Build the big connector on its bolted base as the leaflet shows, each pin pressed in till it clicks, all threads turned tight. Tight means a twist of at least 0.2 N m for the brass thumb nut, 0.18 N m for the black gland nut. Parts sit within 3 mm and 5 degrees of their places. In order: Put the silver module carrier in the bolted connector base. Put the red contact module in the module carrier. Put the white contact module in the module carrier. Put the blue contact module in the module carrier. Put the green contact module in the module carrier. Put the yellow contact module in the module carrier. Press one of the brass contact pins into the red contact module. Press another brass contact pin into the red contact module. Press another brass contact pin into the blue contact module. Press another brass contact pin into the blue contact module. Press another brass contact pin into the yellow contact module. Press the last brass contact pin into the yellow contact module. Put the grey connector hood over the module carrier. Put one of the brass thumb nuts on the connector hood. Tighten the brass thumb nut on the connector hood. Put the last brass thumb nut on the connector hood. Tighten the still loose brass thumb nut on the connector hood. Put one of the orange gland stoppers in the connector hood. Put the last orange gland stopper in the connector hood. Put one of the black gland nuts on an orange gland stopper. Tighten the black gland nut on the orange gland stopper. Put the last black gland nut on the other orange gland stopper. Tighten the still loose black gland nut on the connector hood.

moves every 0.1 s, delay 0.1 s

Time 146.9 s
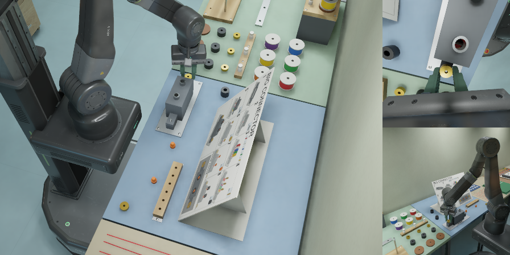C557 R494783494498600494401498512024e446649478

R500501498499550496500
R500500498499532497500
R500500498499512499500
R500500498499503499500
hold
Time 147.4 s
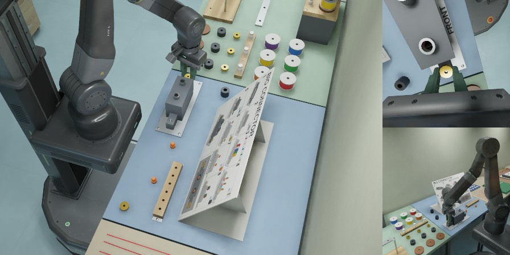C557 R494783494498600495417501556024e446649478

hold
R500499499500500500500
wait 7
R500499499500500500510
R500500499500500500507
hold
hold
hold
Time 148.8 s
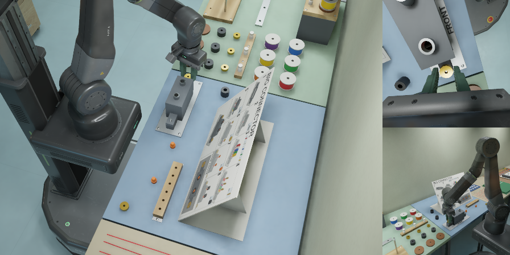C557 R494783494498600495418501557034e446649478

R499497499500486500500
R499492498500465501500
R499491498500452502500
R499492499501448503500
R499495499501448503500
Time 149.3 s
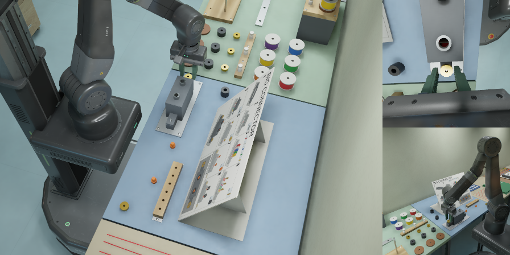C557 R494781493498600494400499507031e444648476

R500498499501448503500
R500500499501447503500
R500500499501447503500
R499499499501447503500
R500499500501448503500
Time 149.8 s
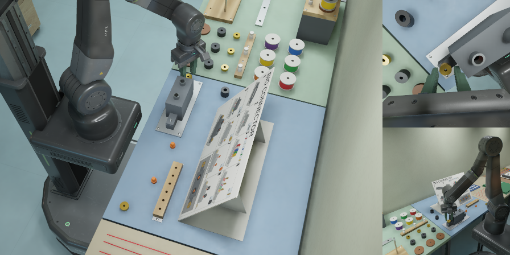C557 R494780493498600494431495428031e443648475

R500500500501448503500
R500500499501447503500
R499500499501447503500
R499500499500448503500
R500500500500448503500
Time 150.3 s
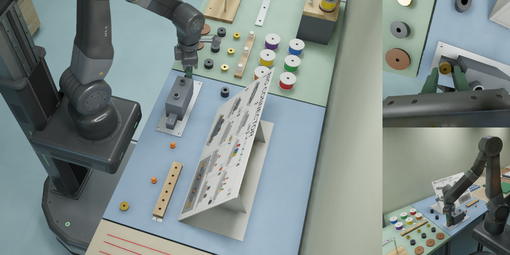C557 R494780493498600494531495405031e443648475

R500499500501447503500
R500502499501447503500
R499507499501447503500
R499508499501448503500
R500506499501448503469
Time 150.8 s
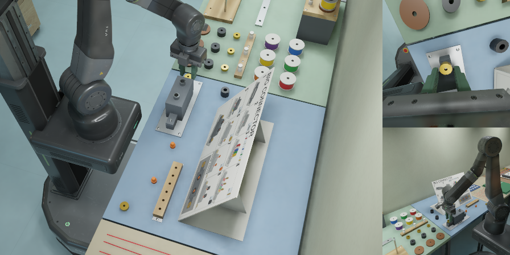C557 R494782493498600494596500474031e445648477

R500503499501461502500
R500501500500482501500
R499500500500496500500
hold
hold
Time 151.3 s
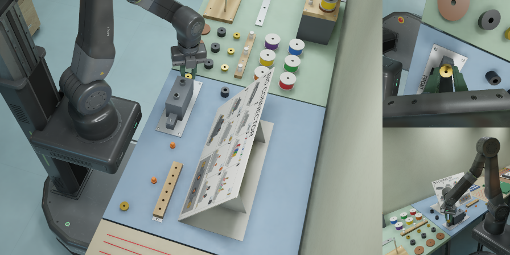C557 R494783493498600494598503518024e446649478

hold
R499500499500514499500
R499500499500535498500
R499500499499548497500
R500500499499552497500
R500500499499553496500
